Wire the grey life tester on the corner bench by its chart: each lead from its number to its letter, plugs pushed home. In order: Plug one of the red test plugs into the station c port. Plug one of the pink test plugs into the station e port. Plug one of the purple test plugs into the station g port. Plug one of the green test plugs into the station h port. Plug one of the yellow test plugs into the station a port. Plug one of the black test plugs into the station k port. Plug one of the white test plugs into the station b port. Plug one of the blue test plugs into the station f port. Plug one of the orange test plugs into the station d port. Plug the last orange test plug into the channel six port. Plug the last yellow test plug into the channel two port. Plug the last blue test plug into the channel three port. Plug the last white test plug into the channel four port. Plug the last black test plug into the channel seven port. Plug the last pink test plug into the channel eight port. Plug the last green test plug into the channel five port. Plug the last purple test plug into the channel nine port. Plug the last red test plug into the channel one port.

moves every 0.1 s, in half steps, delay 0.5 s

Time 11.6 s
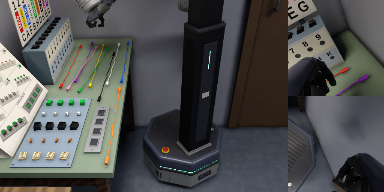C535 R603704636523586455460550577009t518530607i517565608m506543574r490540566l479539560e558604598 L430651645502597522600498498010t517471606i518435608m506457574r490460566l479461560e442585558

L471518511502492497500
L488506505
hold
hold
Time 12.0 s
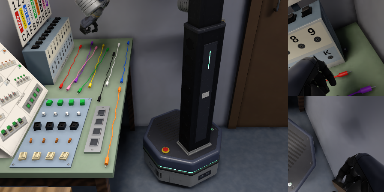C535 R603704636523586455460550577009t518530607i518565608m506543574r490540566l479539560e558604598 L417662650506597524598490516010t517471606i518435608m506457574r490460566l479461560e441590568

L503502499t499507500i499493500
L503508499t498513502i498485501
L503512499t497517510i497479513
L504512498t499519516i499479517
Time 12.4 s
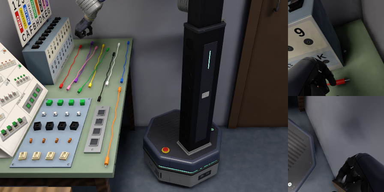C535 R603704636523586455460550577009t518530607i518565608m506543574r490540566l479539560e558604598 L411666652508597525597487521010t517471606i518435608m506457574r490460566l479461560e441591570

L504514498t500525514i500479512
L501516498t503523506i501486503
L500518500t500514500i500490499
L498522499
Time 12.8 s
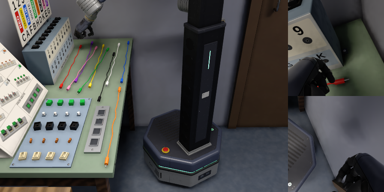C535 R603704636523586455460550577009t518530607i518565608m506543574r490540566l479539560e558605598 L411668653507597525597487521025t516480608i516424610m506457574r490460566l479461560e441591570

L498520499
L501518498
L503516499t500501500e501502510
L504516500e500500509
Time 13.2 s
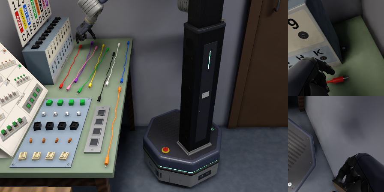C535 R603704636523586455460550577009t518530607i518565608m506543574r490540566l479539560e558604598 L411672652507597525597487521068t517510624i515397624m506457574r490460566l479461560e443593571

L512508500
L522502498
L526496499
L529498498
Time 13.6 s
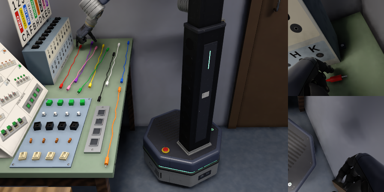C535 R603704636523586455460550577009t518530607i518565608m506543574r490540566l479539560e558604598 L411677652507597525597487521071t515512623i515395624m506457574r490460566l479461560e444595573

L529498498
L523498499
L514496499
L505492499
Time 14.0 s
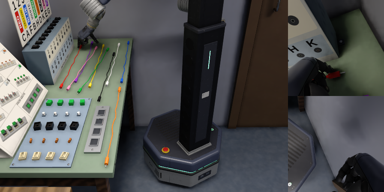C535 R603704636523586455460550577009t518530607i518565608m506543574r490540566l479539560e558604598 L414678652507597525597487521072t515512623i515395624m506457574r490460566l479461560e444596572

L498482499
L494472499
L489468499e488484498
L488472500e486482501
